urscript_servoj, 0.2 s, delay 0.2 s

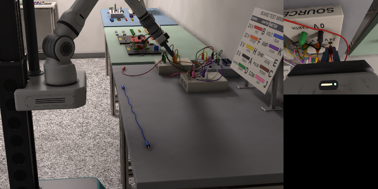R joints -38 38 98 -57 25 86, 633 347 88, 59 1 -81, -1 100 0, 11. Torso joints 462. Base. Camera 218 -1826 590, 11 94 -32, 99 -12 -1
servoj([-0.6644, 0.6571, 1.7054, -0.9909, 0.4434, 1.4923])
rq_move(229)
set_torso([0.462])
set_base([0.000, 0.000, 0.0000])

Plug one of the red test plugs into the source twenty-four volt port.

servoj([-0.6646, 0.6678, 1.7064, -1.0124, 0.4373, 1.5158])
rq_move(255)
set_base([0.000, 0.000, 0.0002])
